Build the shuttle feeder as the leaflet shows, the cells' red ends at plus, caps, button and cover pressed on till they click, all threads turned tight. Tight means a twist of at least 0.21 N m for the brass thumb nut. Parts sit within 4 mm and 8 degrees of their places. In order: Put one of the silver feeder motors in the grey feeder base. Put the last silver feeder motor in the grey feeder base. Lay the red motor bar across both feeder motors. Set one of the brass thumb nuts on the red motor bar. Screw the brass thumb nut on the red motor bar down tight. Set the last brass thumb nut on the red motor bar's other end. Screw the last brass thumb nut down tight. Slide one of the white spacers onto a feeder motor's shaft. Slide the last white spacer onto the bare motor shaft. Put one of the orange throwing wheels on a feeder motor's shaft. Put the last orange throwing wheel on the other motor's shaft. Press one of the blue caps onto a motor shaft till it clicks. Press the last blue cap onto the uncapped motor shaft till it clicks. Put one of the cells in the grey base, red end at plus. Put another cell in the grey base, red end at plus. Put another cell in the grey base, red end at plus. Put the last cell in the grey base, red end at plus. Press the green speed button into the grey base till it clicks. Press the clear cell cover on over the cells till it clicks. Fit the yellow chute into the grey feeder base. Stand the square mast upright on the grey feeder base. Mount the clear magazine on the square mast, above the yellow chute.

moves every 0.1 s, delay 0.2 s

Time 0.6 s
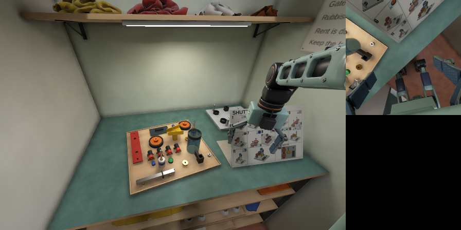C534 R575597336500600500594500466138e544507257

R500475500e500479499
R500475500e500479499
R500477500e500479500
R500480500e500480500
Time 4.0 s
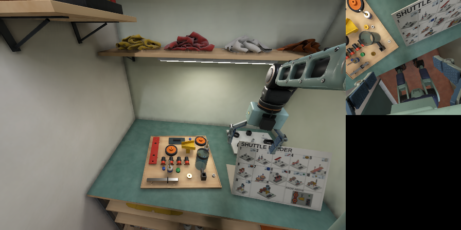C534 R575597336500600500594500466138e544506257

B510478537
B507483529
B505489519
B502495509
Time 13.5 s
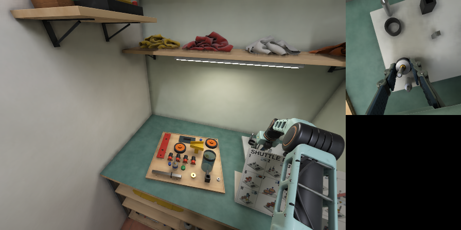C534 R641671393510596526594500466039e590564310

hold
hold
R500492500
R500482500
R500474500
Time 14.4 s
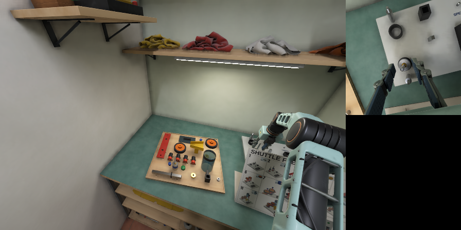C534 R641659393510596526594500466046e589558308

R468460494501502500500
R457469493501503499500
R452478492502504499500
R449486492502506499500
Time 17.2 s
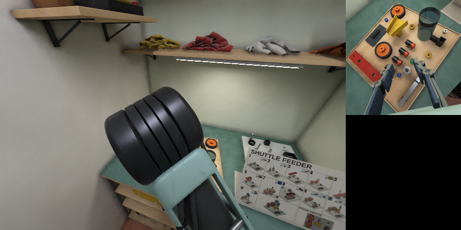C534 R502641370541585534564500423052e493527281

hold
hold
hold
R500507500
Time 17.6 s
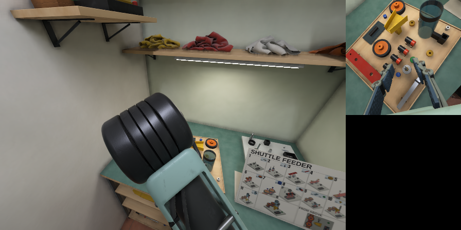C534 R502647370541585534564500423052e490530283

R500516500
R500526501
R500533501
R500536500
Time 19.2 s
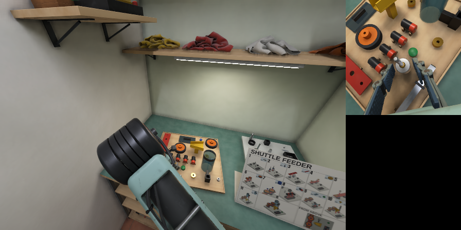C534 R501674370541585534564500423045e479547291

hold
hold
hold
hold
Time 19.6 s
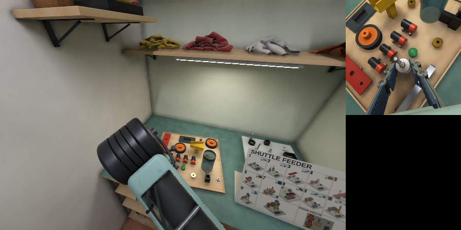C534 R502674370541585534564500423035e480547291

R500492500
R502481501
R507468505
R514461510
R524462516500499500500
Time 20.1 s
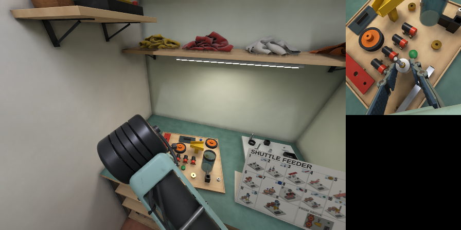C534 R502669371541585534564500423035e481544290

R533467521500498500500
R539475523500498500500
R542480524500497499500
R545485524500496499500
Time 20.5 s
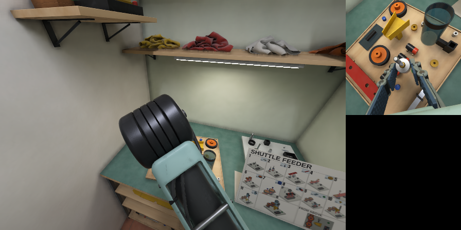C534 R514653378539585535566500425035e492534290

R545488523501497500500
R547490522501497500500
R547491522500496500500
R548493521500496500500
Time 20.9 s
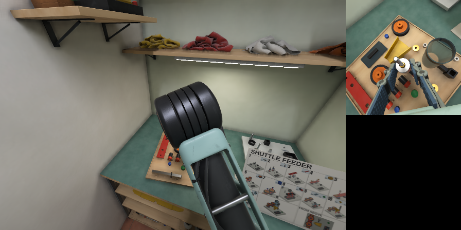C534 R534647388538585537569500428035e504530295

R550495520501496500500
R548496519501495500500
R549496519500495500500
R549498518500496500500
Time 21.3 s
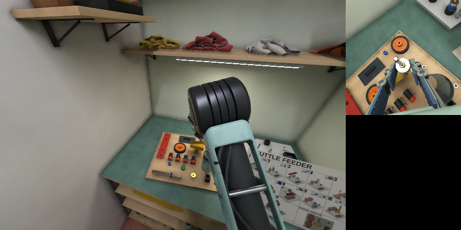C534 R555645397536585539574500432035e518530302

R549499517501496500500
R550498516501496500500
R551499515500496500500
R550500515501495500500
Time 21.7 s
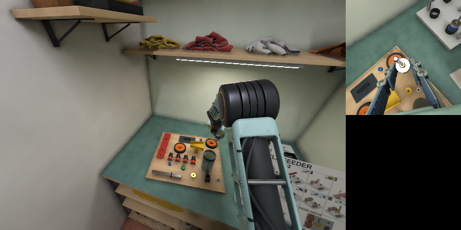C534 R577644405533585541578500437035e535532307

R551501514501495500500
R551501513501496500500
R550502512501496500500e544518503
R550503512501496499500e543521502
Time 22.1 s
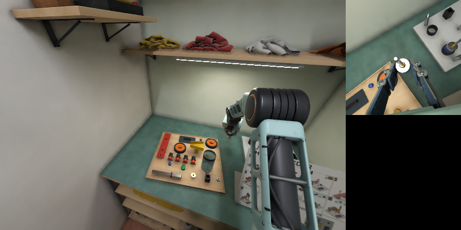C534 R596645410530585543582500442035e553537310

R552505511501497499500
R552507510501497500500
R551508508501497500500
R550512507
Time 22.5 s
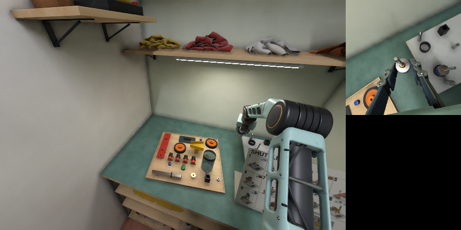C534 R621647416528585544585500447035e572546311

R548516506501498500500
R541523504
R533527502
R518524501
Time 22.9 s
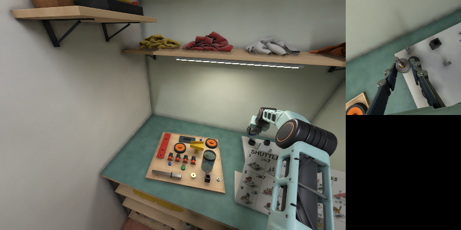C534 R643653419526585545587500450035e587562312

R507517501
R501508501500501499500
R499502500
hold
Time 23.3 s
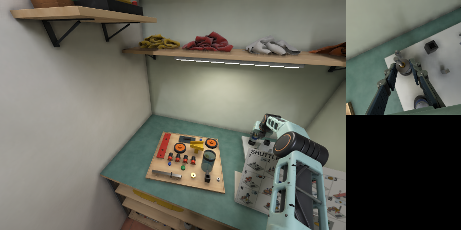C534 R650662419526585546587500450035e592576313

hold
R499503500
R499507500
R499508500
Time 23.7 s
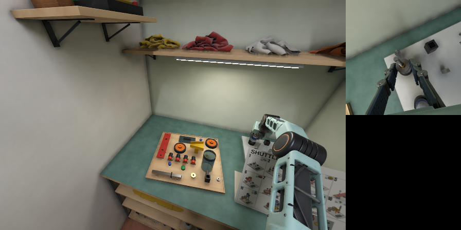C534 R650663419527585545586500450035e591576314

R500506500
R500504500
R500504500
hold
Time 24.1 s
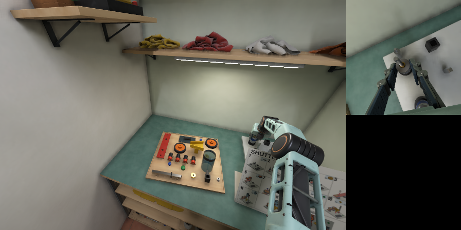C534 R650666419527585545586500450035e591578314

hold
hold
R500504500
R500508500
R500509500
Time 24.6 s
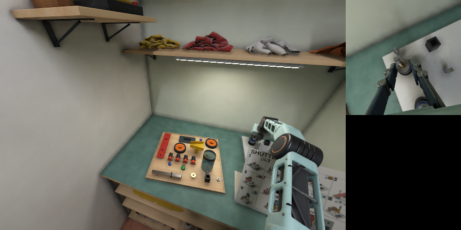C534 R650667419527585545586500450035e591578314

R500506500501500500511
hold
R500501500
hold
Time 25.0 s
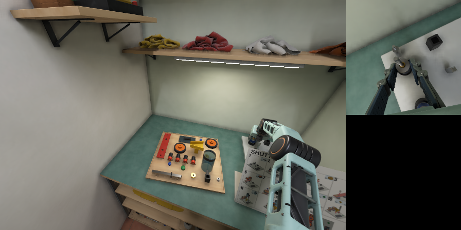C534 R650670419527585546586500450037e591580315

hold
hold
R500491499
R500482499
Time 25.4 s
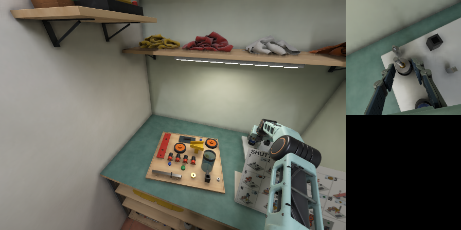C534 R650671419526585546586500450046e591581315

R500473500
R500469500
R500460500
R497454500
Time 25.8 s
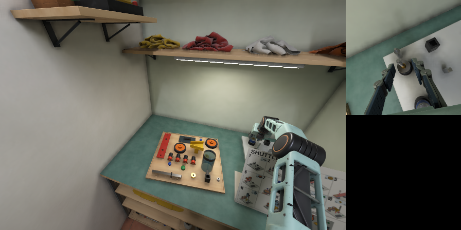C534 R650664419527585546586500450046e591576314

R485456500
R470465500499499500500
R457478500
R448488500499499500500
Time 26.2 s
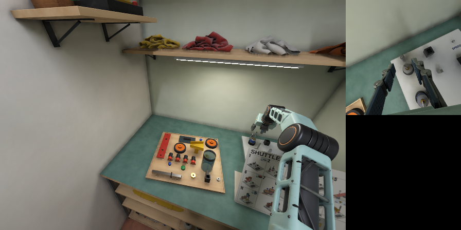C534 R647645419527585546586501450046e589564311

R446495499499498500500
R445497500499498501503
R445498500498497501500
R446499499498497501506e477484499
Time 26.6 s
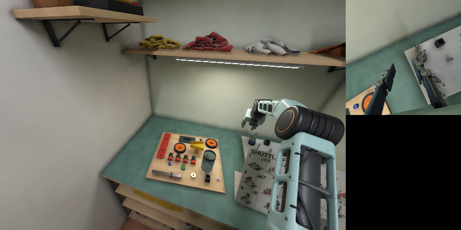C534 R626639419526585546588500452046e578549310

R444499499498497501500e477486499
R445499499498496501504
R444500500498496501500
R445501500498496501504
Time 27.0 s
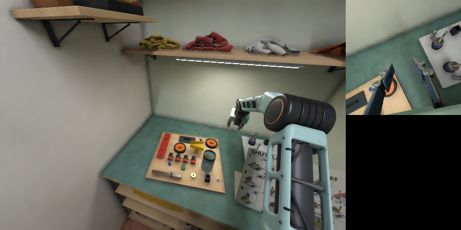C534 R602638419523586546589500455052e566541310

R444501499498496501500
R446501499498496501503
R444501500498496501500
R445502500498496501503
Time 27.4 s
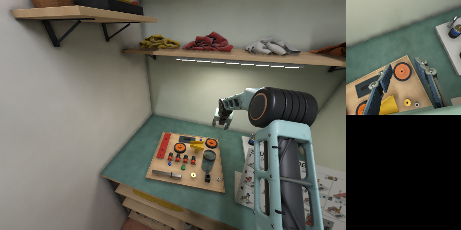C534 R577638419519587545592500461060e555537310

R443503499498495501500
R444504499498496501500
R445504499498496501500
R443505500498496501500
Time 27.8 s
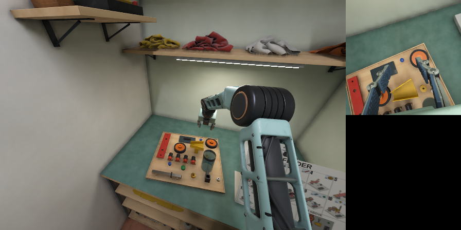C534 R552639419516589544594500467067e544536311

R445506500498496500500
R445508500499496500500
R446510499499496501500
R446512499498496501500
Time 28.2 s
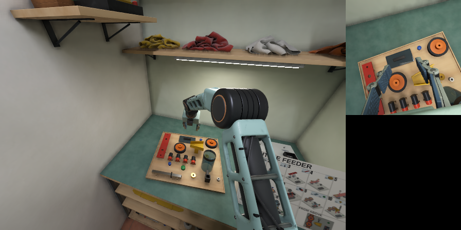C534 R528641419513590542596499472067e533538313

R448514500499497501500
R448519500499497501500
R453525499499498500500e478524509
R457532499500498500500
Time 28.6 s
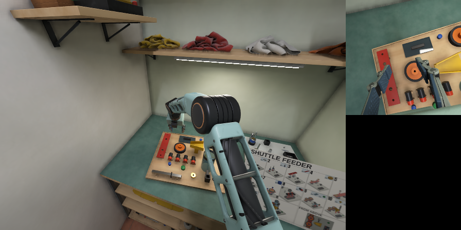C534 R504646419510591540597500477067e522544315

R466539500
R479540500
R490533500
R496522500
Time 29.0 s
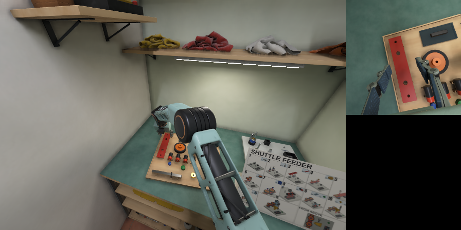C534 R486659419509591540598499480067e512556319

R499510500
R500503500
hold
hold
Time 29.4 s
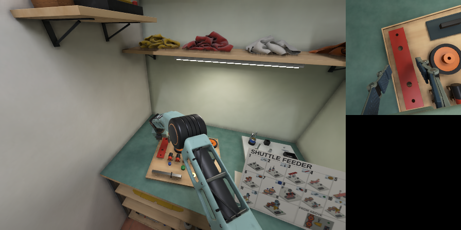C534 R483670419509591540598499480067e508562321

R500506500
R500512501
R500517501
R500517501
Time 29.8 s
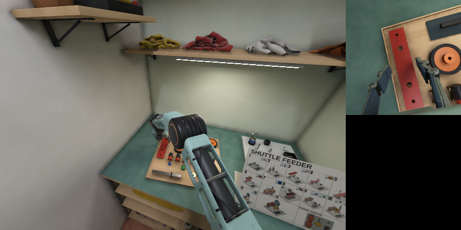C534 R483671419508591540598500480067e508563322

R500513500
R500508500
hold
hold
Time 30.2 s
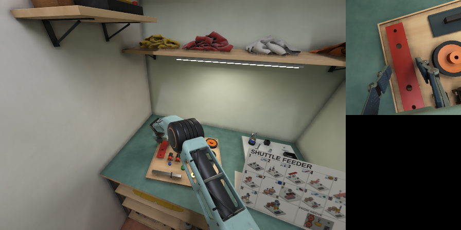C534 R483677419509591540598500480067e508567323

R500500500500500500460
R500500500500500500460
R500500500500500500460
R500500500500500500460
